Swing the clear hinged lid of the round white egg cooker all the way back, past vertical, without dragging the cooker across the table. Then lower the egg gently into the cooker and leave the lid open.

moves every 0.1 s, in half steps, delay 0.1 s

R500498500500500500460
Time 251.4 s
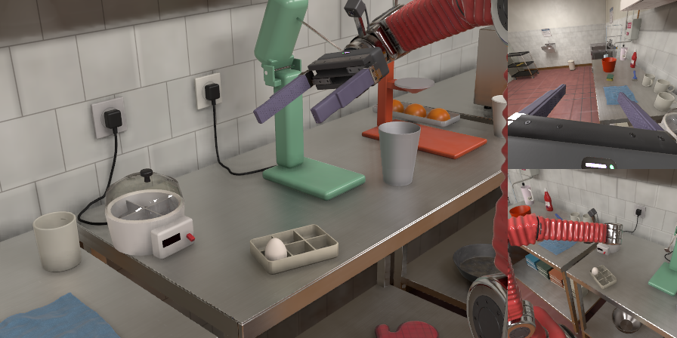C521 R510568480428530437441522577128

R497500504503500501460
R492502507508498498460
R483506514515494498460
R473512525524488498460
R462520538535484496460
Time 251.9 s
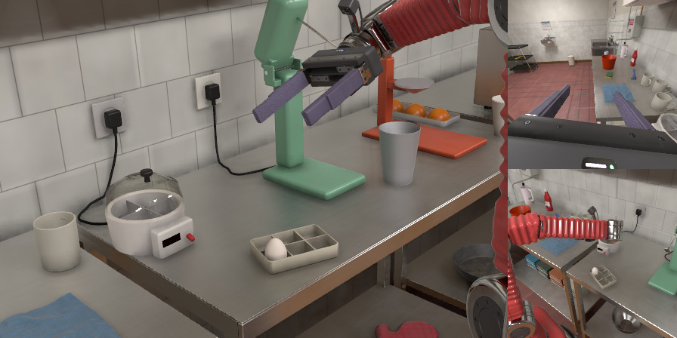C521 R507569482431535437438517577103

R452524545544482493460
R445528554552478494460
R440532561557472495463
R438532565560468496500
R437530563559466499500
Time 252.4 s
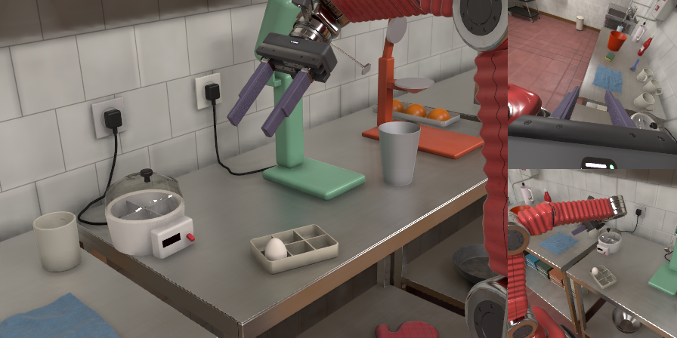C521 R494577496446564445423489563058

R440528564559466499500
R440528564559464499500
R441526563557462500500
R441524563555462499500
R443522562555460499500
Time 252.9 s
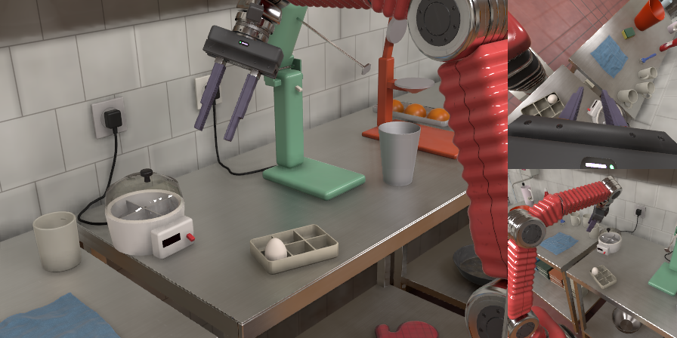C521 R478585512461587469408467522044

R440522561555458499500
R442522560555458499500
R442520560554458497500
R445518561554456497500
R443516562553456496500
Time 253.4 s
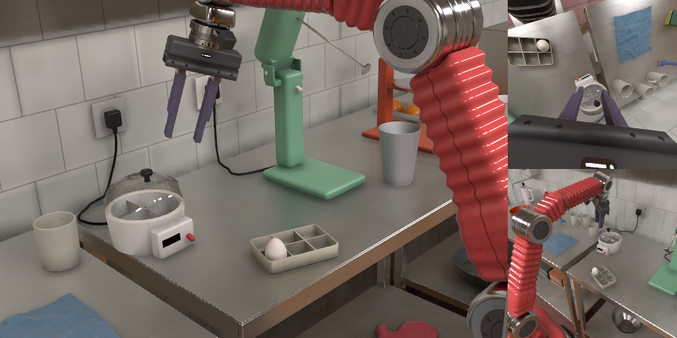C521 R463591528469595499409470471044

R445514556551458497500
R448514550546460497500
R458510544540466498500
R466508538533472497500
R475504525524480498500
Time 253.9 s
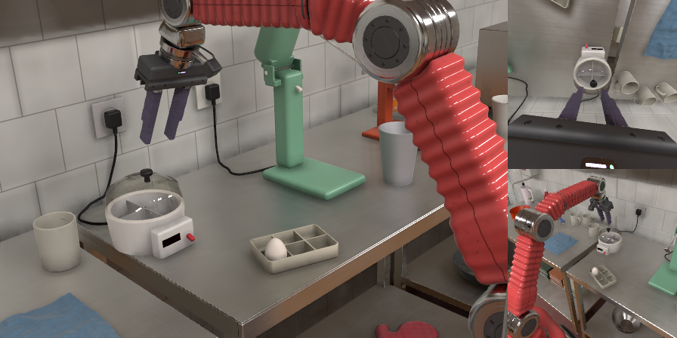C521 R450595542468591526426493433044

R484504516515488498500
R491500508507494501500
hold
hold
hold
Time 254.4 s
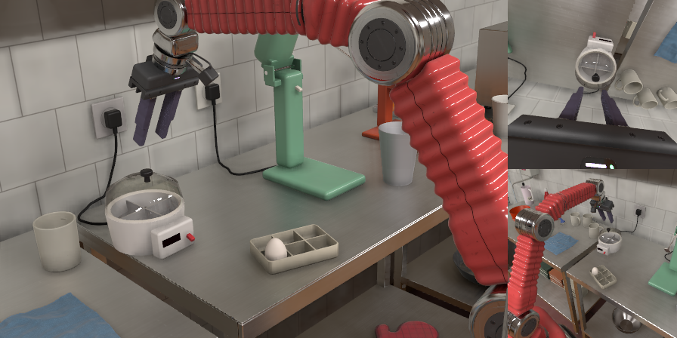C521 R447596545466589531432500427044

hold
hold
R503496501
hold
R502496499
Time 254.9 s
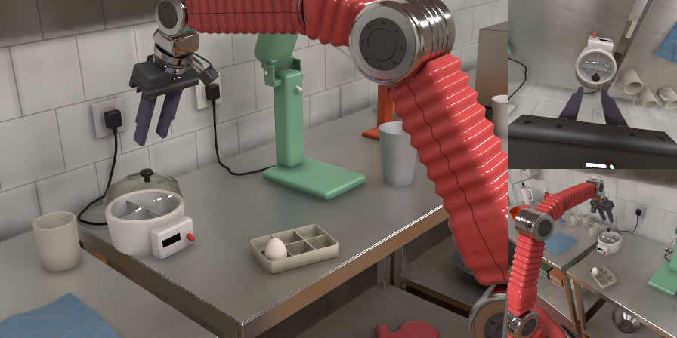C521 R447596545466589531432500427044

hold
hold
R499504498
R499512498502498499500
R495526496
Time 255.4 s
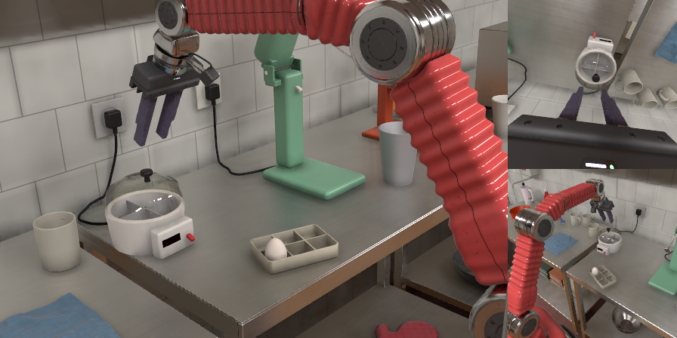C521 R447596544466589531432500427044

R493536495500498500494
R491546496
R490548499
R489546504502500499500
R486540508
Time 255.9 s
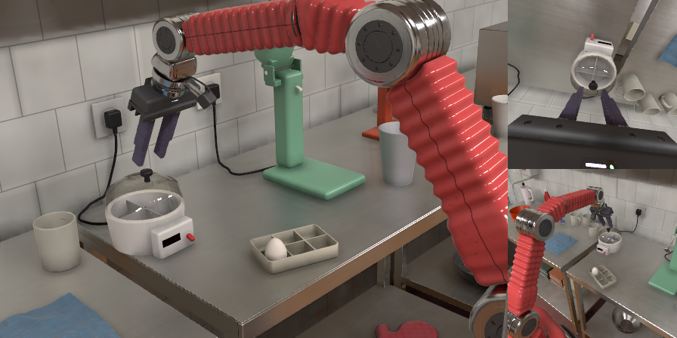C521 R445607544466589531433500426043

R487532510
R489526509
R494516506
R497510502
R498502501
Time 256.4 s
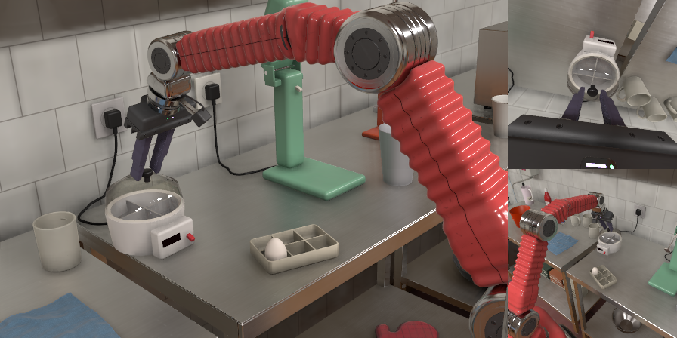C521 R442615546467589532433501426038

hold
hold
R500498500500500500487
hold
hold
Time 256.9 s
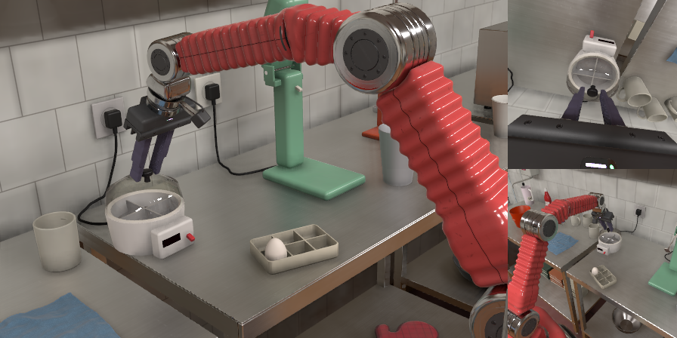C521 R442615546467589532433501426038

hold
hold
R500498500500500500497
hold
hold
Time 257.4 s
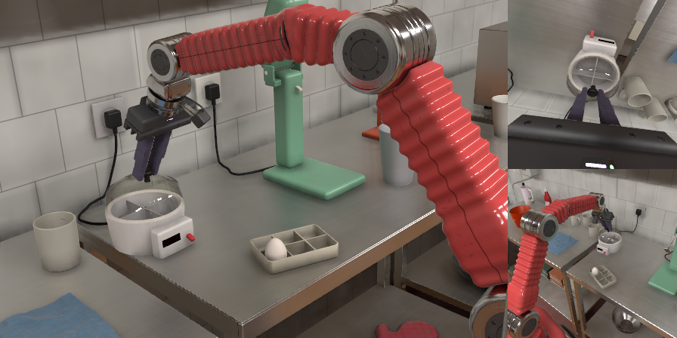C521 R442615546467589532432501426026

R500498500500500500496
R500498500500500500508
hold
hold
hold
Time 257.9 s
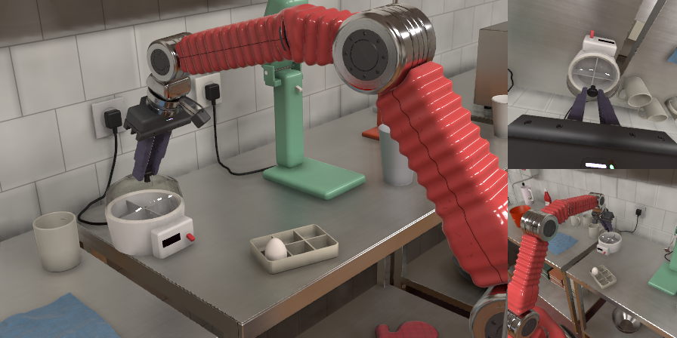C521 R442615546467589531433501426025

hold
hold
hold
R497490502
R492482507501500502500
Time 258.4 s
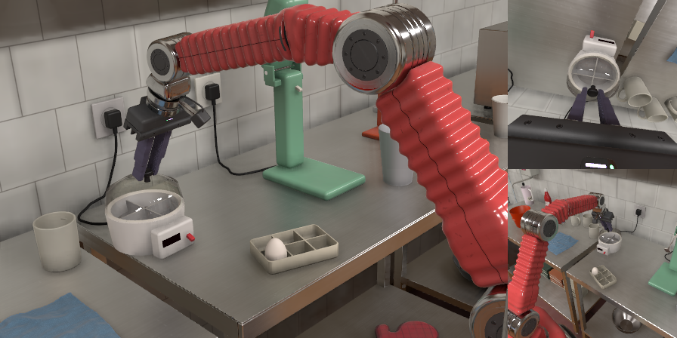C521 R442615546467589531433501426026

R488472511503500505500
R483468514504500507500
R480464518504500507500
R476464523503500505500
R471464526504500507500
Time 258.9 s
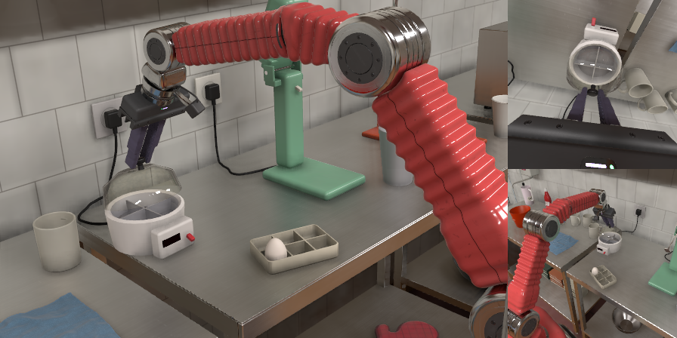C521 R438609550463587533433500426026

R467464530507500508500
R464468534507500508500
R463472537505502509500
R463476537505502509500
R463480537507502508500
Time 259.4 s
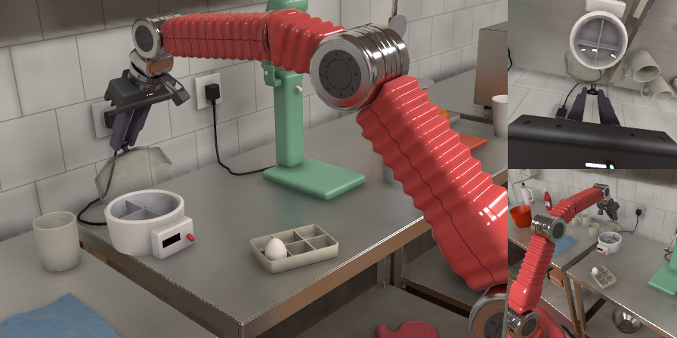C521 R429602559459583537432499427026

R464488534507500508500
R466492533507500508500
R468496529506500506500
R472500527505502504500
R478502522503502505500
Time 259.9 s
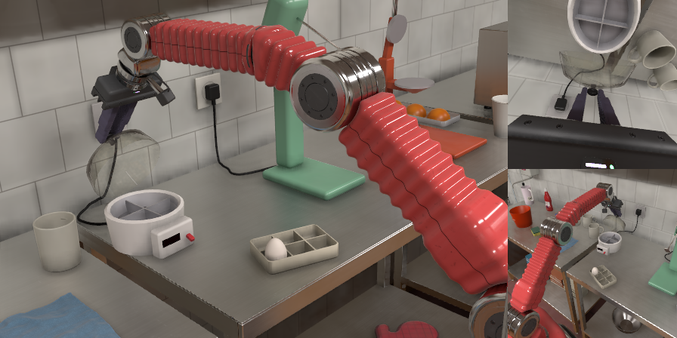C521 R420601568455579541432499427026

R482506517502500503510
R491504508501500502508
R497502502
hold
R502498499
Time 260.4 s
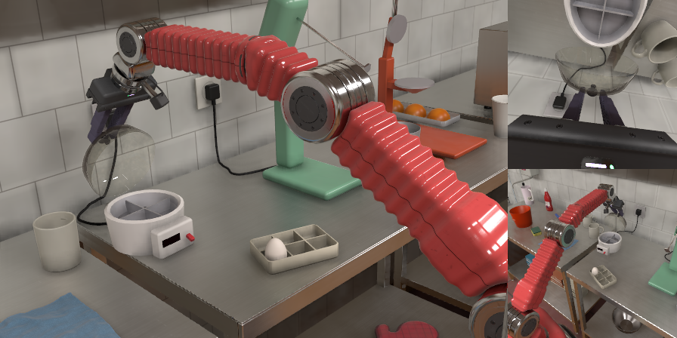C521 R416602571453578542431498427035

R508488493501500502500
R515474487
R527450475504500503500
R536436466504500503500
R545432454505498504500
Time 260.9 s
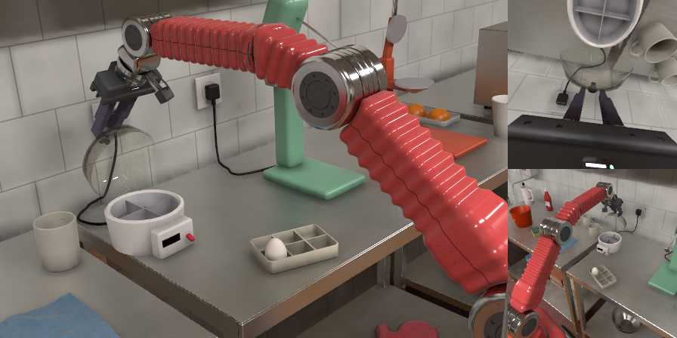C521 R420596567452576543431498427034

R551446448506498503500
R557466443507500505500
R562486440507500505500
R562508442507498505500
R556524445506498503500
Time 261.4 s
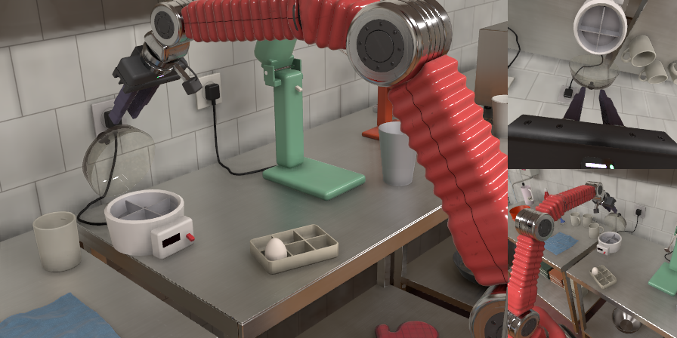C521 R434587554448571548432500427034

R539542460504500503500
R520548479502500503500
R497544504
R480528521
R468512532
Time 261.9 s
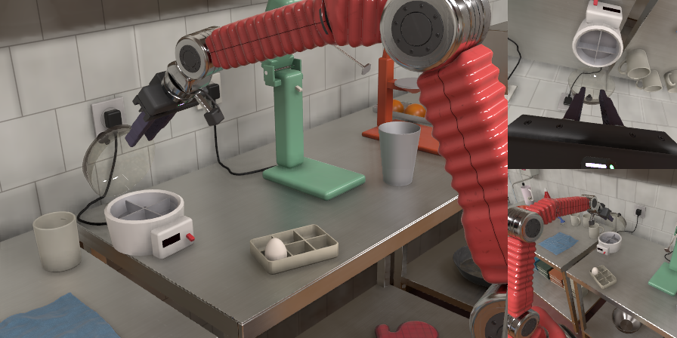C521 R440597548446568550432500426034

R462502535
R462494535
R464490534
R466488533
R466488533
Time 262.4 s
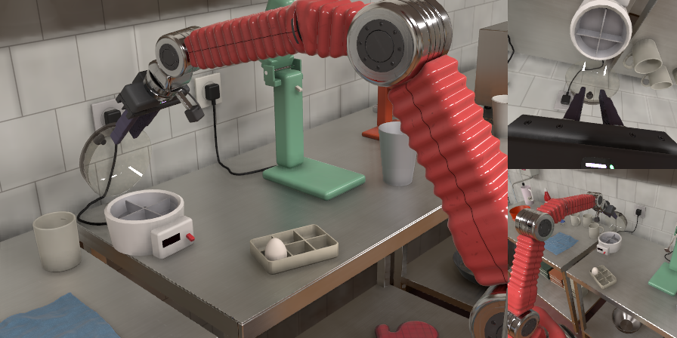C521 R432598556446568549433500426034

R466492533
R468494532
R471498530
R474498526
R480500521
